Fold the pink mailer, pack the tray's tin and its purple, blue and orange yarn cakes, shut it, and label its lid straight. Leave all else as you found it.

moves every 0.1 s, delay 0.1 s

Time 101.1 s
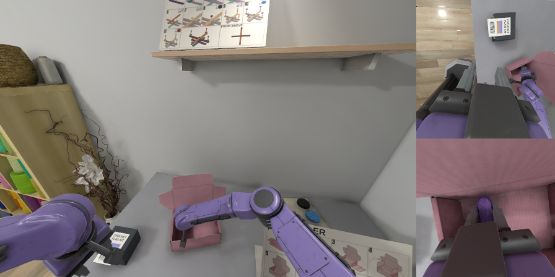C525 R472679371492587549599500516032e545587321 L427607299480596522543489590047e383538226

hold
hold
hold
R501500500
hold
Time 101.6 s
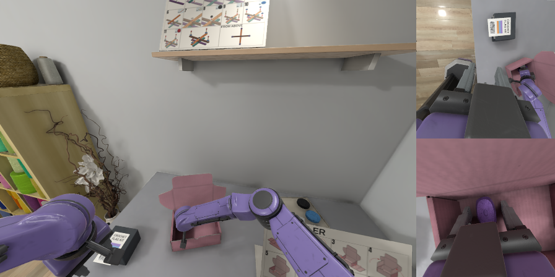C525 R472680371492586550599500516068e545588321 L427607299480596522543489590047e383538226

hold
hold
hold
R501499499
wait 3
R500484500
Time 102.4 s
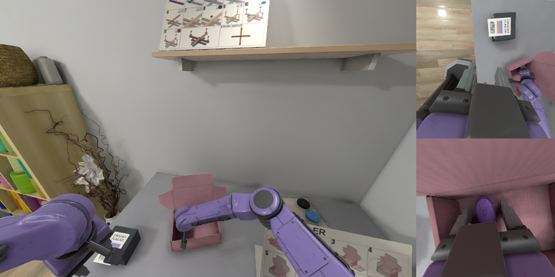C525 R473679371492586550599500516068e545588322 L427607299480596522543489590047e383538226

R500467498e509482503
R501456495499500500500
R502456489498500500500
R502457486497500500500
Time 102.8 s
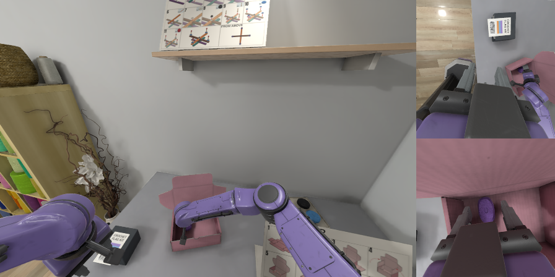C525 R473670370492587549599500516068e548582322 L427607299480596521543489590047e383538226

R506461486497501500500e515477500
R523473492497503500500e527481499
R543487500498505500500e538488499
R557497505498506500500e546492497
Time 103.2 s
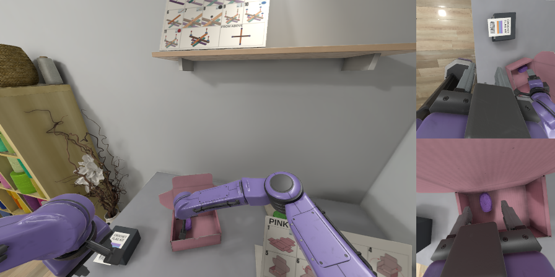C525 R476655366492588547599500515068e555572322 L427607300480596522543489590047e383538226

R561498507498507500500e549494494
R561498508498508500500e548495491
R560498508498508499503e545498489
R558498510498508499500e543499487
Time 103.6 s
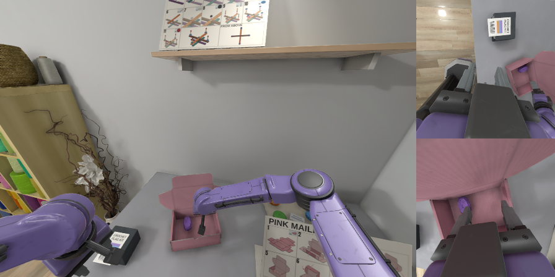C525 R498654368496589545600501507068e572569320 L427607299480596521543489590047e383538226

R559499511497508500500e541500485
R559499513497508500500e540502483
R559500514498508500500
R558501515498508500500
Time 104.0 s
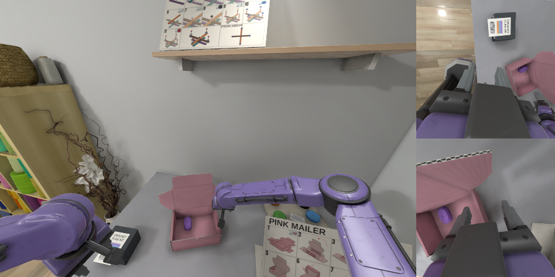C525 R520653372500590543600501496071e589569315 L427607300480596522543489590047e383538226

R557501516498508500500
R557502517498508500500e526507483
R557503519498508500503e523508484
R556505520498508500500e518509487
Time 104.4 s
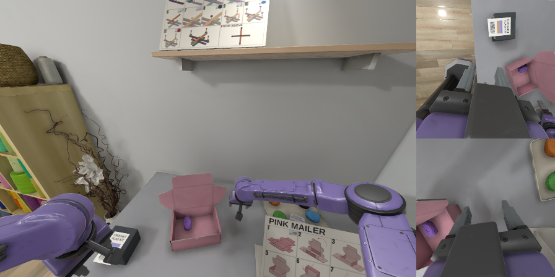C525 R542653378504591540599501486071e601571308 L427607299480596522543489590047e383538226

R556506521498507500500
R555508522498507499500
R555509522499507499500
R553510523499507500500
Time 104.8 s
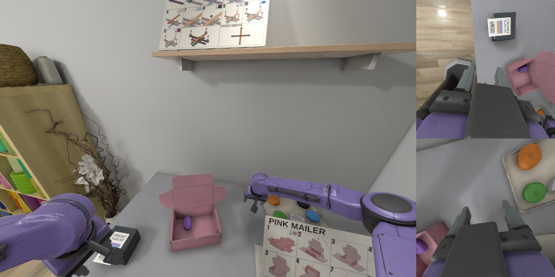C525 R563656386508593537597501477074e606574304 L427607299480596522543489590047e383538226

R554511523499507500500
R553513524499506500500e496512506
R553514524499506500503
R552515525499506500500
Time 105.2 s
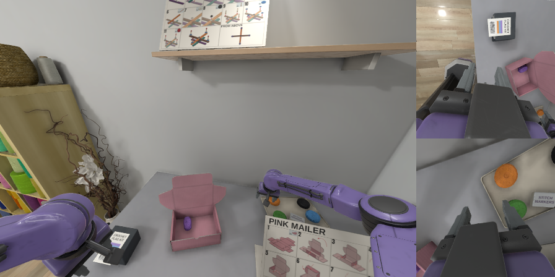C525 R583660395511593534595501468074e606577304 L427607299480596522543489590047e383538226

R548514524499506500500
R534511518
R518506510
R506501504
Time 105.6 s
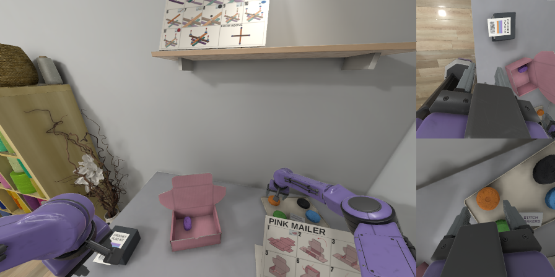C525 R601665403513594531592500461077e601582309 L427607299480596522543489590047e383538226

hold
hold
hold
hold
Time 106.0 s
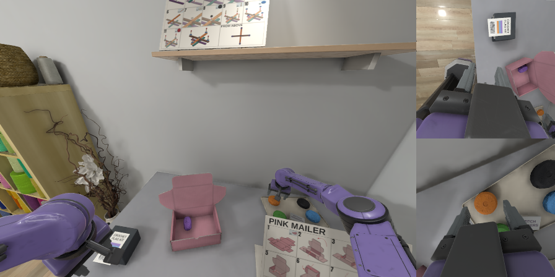C525 R603666405513594532592500462077e600582309 L427607300480596522543489590047e383538226

hold
R501513502
R501525504
R502534505
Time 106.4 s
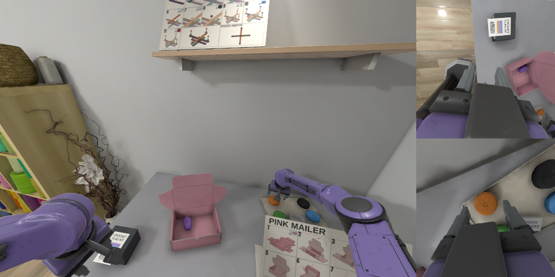C525 R603668405513594532592500462077e600583310 L427607300480596522543489590047e383538227

R501532504
R501523502
R500512500
R500504500
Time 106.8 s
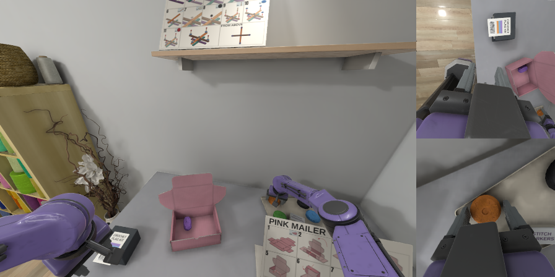C525 R603679406513594531592500462077e593590313 L427607299480596521543489590047e383538226

hold
hold
hold
R500500500500501500460
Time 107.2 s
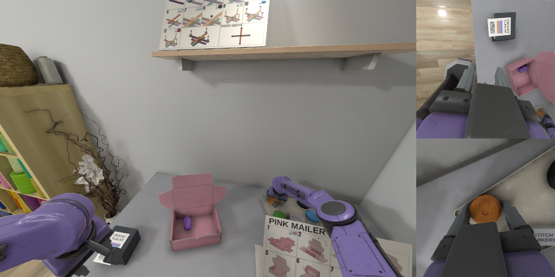C525 R603680406513594532592500462077e593591313 L427607299480596522543489590047e383538226

R500499500500501500460
R500499500500500500460
R500499500500500500490
R500500500500500500497
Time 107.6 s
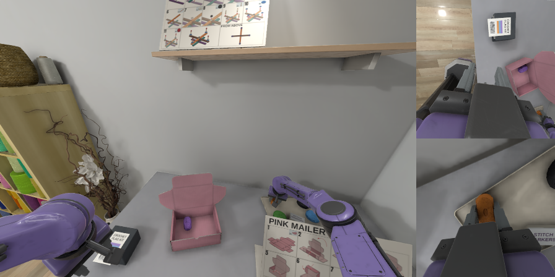C525 R603680406513594532592500461036e592591313 L427607299480596522543489590047e383538226

hold
hold
hold
R500489499
R500470499e516484493
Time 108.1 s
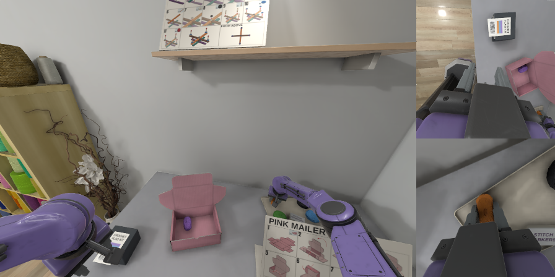C525 R603679406513594532592500461034e592591313 L427607299480596522543489590047e383538226

R500463500
R501474500
hold
hold
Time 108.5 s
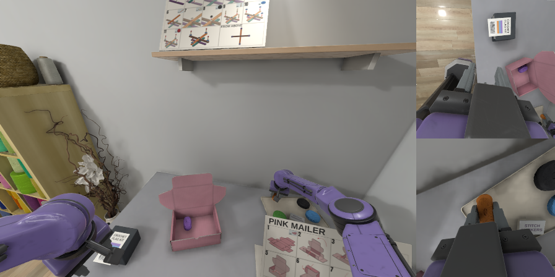C525 R603669406513594532592500461034e597586311 L427607300480596522543489590047e383538227

hold
hold
hold
R481493489500498500500
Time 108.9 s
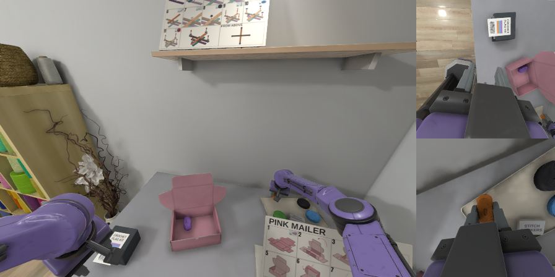C525 R604669406513594532592500461034e597586311 L427607299480596521543489590047e383538226

R461487479500495500500
R448482472500494500500
R447482471500494500500
R447484471500494500500e511488491
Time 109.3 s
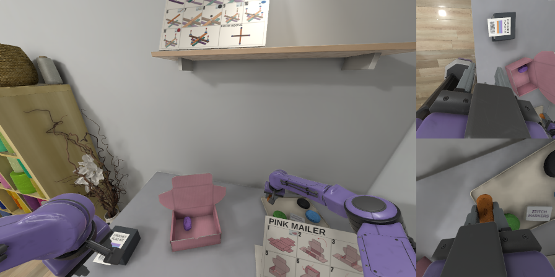C525 R590665399512594533594500466034e603580307 L427607299480596521543489590047e383538226

R447485472499494500500e508491492
R447486472499494500500e504493496
R446486472499494500500
R446487472500494500500
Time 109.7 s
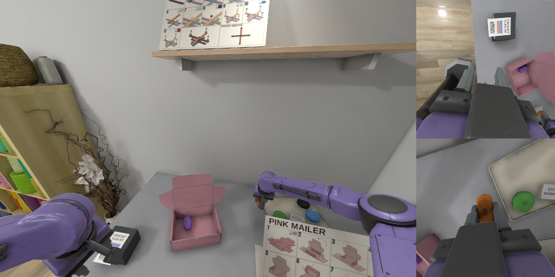C525 R570659388509594533596500474034e606576304 L427607299480596521543489590047e383538226

R445488472500494500500
R445488473500494500500
R446489473499494500500e486492510
R446490473499494500500e484493511
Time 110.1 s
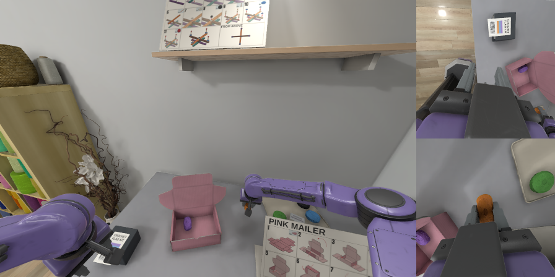C525 R550654378507594534598500481034e604572306 L427607299480596521543489590047e383538227

R445491474499494501500
R444493474500494501500
R444493475500494500500
R444494476500493500500e467492516
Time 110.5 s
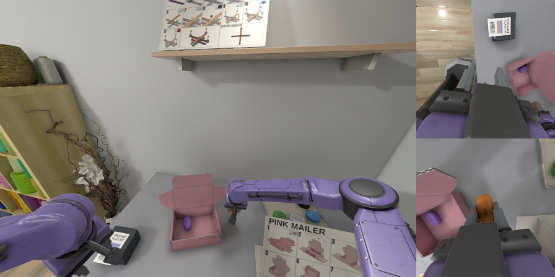C525 R529651368504594534599500489034e596568311 L427607299480596521543489590047e383538226

R443495477500493500500e464495516
R443498478499493501500e461496515
R442499480499492500500e458496514
R442502483500492500500e456499512
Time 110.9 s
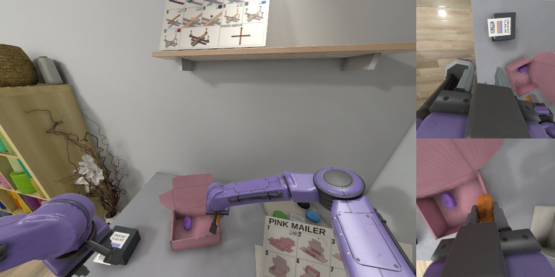C525 R507650359501594534600500498034e582565317 L427607299480596522543489590047e383538226

R441504485500491500500e452504511
R441508490500491501500e452509509
R443515495500490501500e453515507
R458530499500492501500e462522505
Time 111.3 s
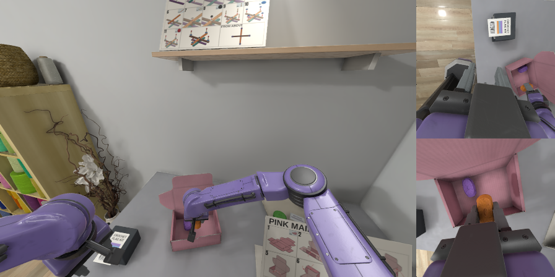C525 R485652354498594534600499509034e564566321 L427607300480596522543489590047e383538226

R474544501500494501500e473528503
R489556502e482532502
R497558501e486535502
R501547501
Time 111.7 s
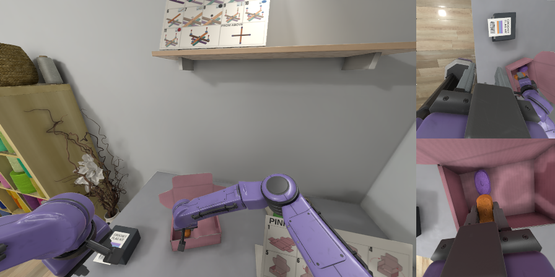C525 R475668354495594533599500516034e552575322 L427607299480596522543489590047e383538226

R502532500
R502515501
R502506500501500500534
R501501501
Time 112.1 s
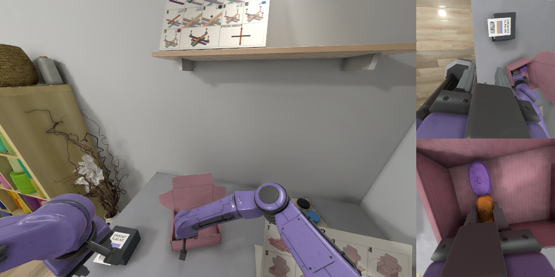C525 R475680354495594533599500516035e548584322 L427607299480596522543489590047e383538226

hold
hold
hold
hold
R500483500
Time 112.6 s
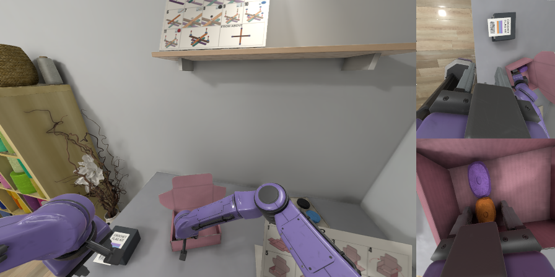C525 R475680354495594534599500516068e548584322 L427607299480596522543489590047e383538226

R500467500e509482501
R500456500e511477501
R501456499e511478500
R500456500
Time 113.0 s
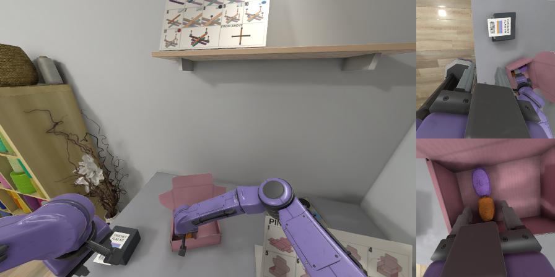C525 R475670354495594534599500516068e551578323 L427607299480596522543489590047e383538226

R504460501499501500500
R521473504498504500500
R543489508498507500503e536490498
R557500512497510500500e546498497
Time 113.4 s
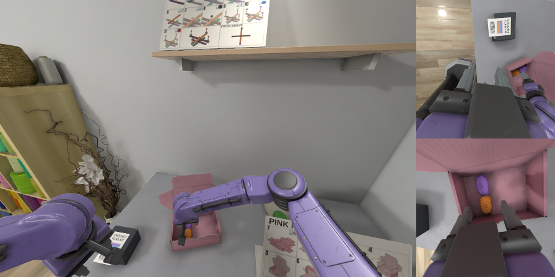C525 R478655355495594534599500514068e556569322 L427607299480596522543489590047e383538226

R560502514497510501500e548499494
R560501515497510500500e544499492
R558501516498509500503e544499489
R557500517498509500500e541503488
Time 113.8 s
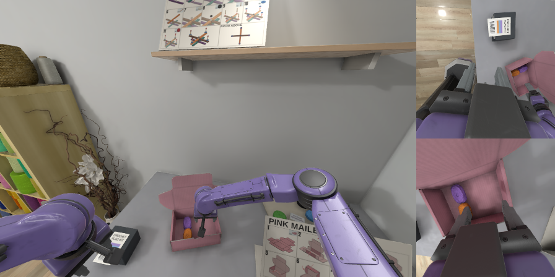C525 R499655360498595531600502502071e573568320 L427607299480596521543489590047e383538226

R558500517498509500500e539503486
R559500517498509500500e538504484
R559501517498508500503e535505483
R558501516498508500500e533506482
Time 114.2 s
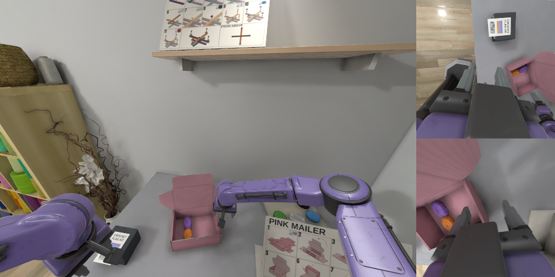C525 R522655366501596528599502490074e589569315 L427607299480596522543489590047e383538226

R558500516498508500500e530507482
R558501515498508500500
R559502514498508500500
R559504512498508500500
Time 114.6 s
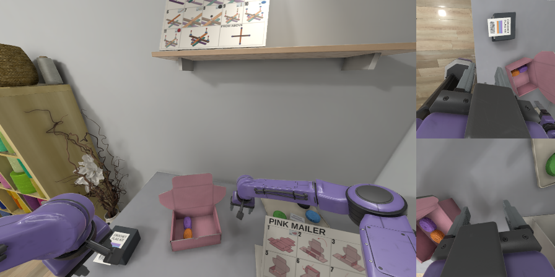C525 R544655373503597526598502480077e601572308 L427607300480596522543489590047e383538226

R559504512498508500503
R559504510498508500500e518509484
R559505509498507500500e517511484
R560506506498507500500
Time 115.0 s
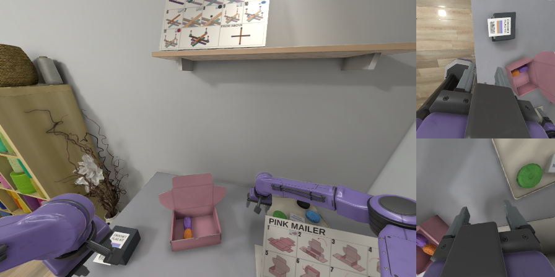C525 R566657377505597522595502470080e609574301 L427607299480596522543489590047e383538226

R561507504498507500500
R560508502499507500500
R559509501499507500504
R559510499498507499500
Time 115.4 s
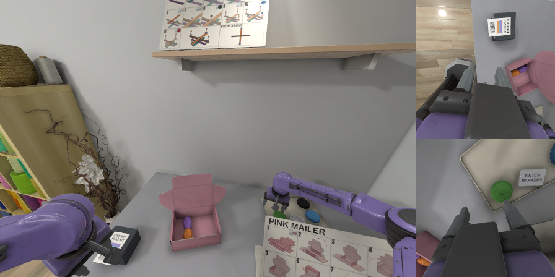C525 R589660379506598519592502461080e615577295 L427607299480596522543489590047e383538226

R559511497498507499500
R559512494498507500500
R556512493499506500500
R540508494499504500500
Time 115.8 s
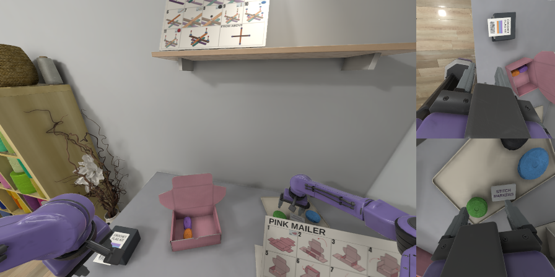C525 R611664378508598516588500453084e618579292 L427607299480596522543489590047e383538226

R521505497
R507502499500501499500
hold
hold
